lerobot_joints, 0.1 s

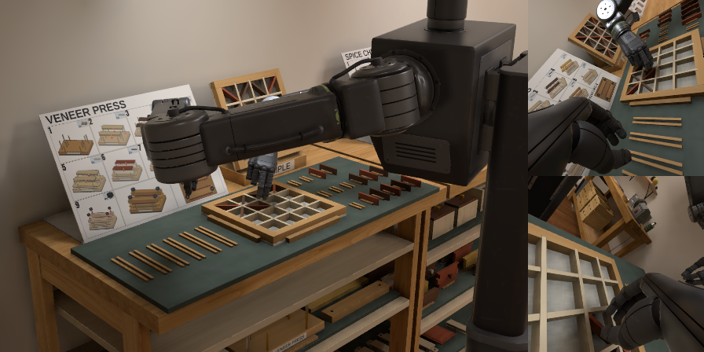R joints 58 42 -75 74 116 -69 -103, 502 -152 64, 10 19 -98, -46 88 13, 12, tips 12 27 105, 19 52 105, 5 51 105, -8 33 56, -18 33 51. L joints 77 48 -89 103 83 -47 -7, 520 109 164, 0 0 -100, -49 87 0, 13, tips 13 -27 105, 20 -52 106, 5 -52 105, -8 -34 56, -18 -33 50. Torso joints 831. Base. Camera -320 1216 705, 48 -80 -35, -86 -51 0
{"right_j1.pos": 57.7, "right_j2.pos": 41.6, "right_j3.pos": -75.1, "right_j4.pos": 74.5, "right_j5.pos": 115.6, "right_j6.pos": -69.1, "right_j7.pos": -102.8, "right_grip.pos": 15, "right_thumb_x.pos": 12.5, "right_thumb_y.pos": 27.0, "right_thumb_z.pos": 104.7, "right_index_x.pos": 19.0, "right_index_y.pos": 51.6, "right_index_z.pos": 105.2, "right_middle_x.pos": 4.7, "right_middle_y.pos": 51.4, "right_middle_z.pos": 105.2, "right_ring_x.pos": -8.5, "right_ring_y.pos": 33.3, "right_ring_z.pos": 55.7, "right_little_x.pos": -18.2, "right_little_y.pos": 33.1, "right_little_z.pos": 50.5, "left_j1.pos": 76.7, "left_j2.pos": 48.3, "left_j3.pos": -88.6, "left_j4.pos": 103.0, "left_j5.pos": 83.5, "left_j6.pos": -46.8, "left_j7.pos": -7.1, "left_grip.pos": 16, "left_thumb_x.pos": 12.8, "left_thumb_y.pos": -26.9, "left_thumb_z.pos": 104.8, "left_index_x.pos": 20.0, "left_index_y.pos": -52.3, "left_index_z.pos": 105.7, "left_middle_x.pos": 5.3, "left_middle_y.pos": -52.1, "left_middle_z.pos": 105.3, "left_ring_x.pos": -8.3, "left_ring_y.pos": -34.2, "left_ring_z.pos": 55.6, "left_little_x.pos": -18.1, "left_little_y.pos": -33.2, "left_little_z.pos": 49.7, "t1.pos": 830.8, "forward.pos": 0.0, "left.pos": 0.0, "turn_left.pos": 0.0}

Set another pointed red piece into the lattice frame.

{"right_j1.pos": 56.0, "right_j2.pos": 53.4, "right_j3.pos": -75.9, "right_j4.pos": 87.9, "right_j5.pos": 116.8, "right_j6.pos": -62.0, "right_j7.pos": -96.3, "right_grip.pos": 15, "right_thumb_x.pos": 12.8, "right_thumb_y.pos": 27.1, "right_thumb_z.pos": 104.7, "right_index_x.pos": 19.2, "right_index_y.pos": 51.8, "right_index_z.pos": 105.2, "right_middle_x.pos": 4.9, "right_middle_y.pos": 51.2, "right_middle_z.pos": 105.3, "right_ring_x.pos": -8.5, "right_ring_y.pos": 33.3, "right_ring_z.pos": 55.6, "right_little_x.pos": -18.1, "right_little_y.pos": 33.1, "right_little_z.pos": 50.6, "left_j1.pos": 76.7, "left_j2.pos": 48.3, "left_j3.pos": -88.6, "left_j4.pos": 103.1, "left_j5.pos": 83.4, "left_j6.pos": -46.8, "left_j7.pos": -7.0, "left_grip.pos": 16, "left_thumb_x.pos": 13.0, "left_thumb_y.pos": -27.2, "left_thumb_z.pos": 104.8, "left_index_x.pos": 20.0, "left_index_y.pos": -52.3, "left_index_z.pos": 105.7, "left_middle_x.pos": 5.3, "left_middle_y.pos": -52.2, "left_middle_z.pos": 105.3, "left_ring_x.pos": -8.3, "left_ring_y.pos": -34.3, "left_ring_z.pos": 55.2, "left_little_x.pos": -18.0, "left_little_y.pos": -33.2, "left_little_z.pos": 49.6, "t1.pos": 830.6, "forward.pos": 0.0, "left.pos": -0.1, "turn_left.pos": 0.0}
